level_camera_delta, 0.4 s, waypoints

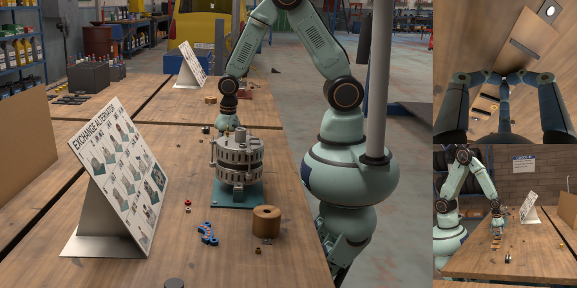R 51 523 1434, 0 100 0, -100 0 6, 9, tips 0 -14 132, 11 5 133, -11 5 133. Base. Camera 536, 1 32 95, 100 -3 0

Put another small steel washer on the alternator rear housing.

R500484497500501500491t500502499i494497496m506497496 B500500500
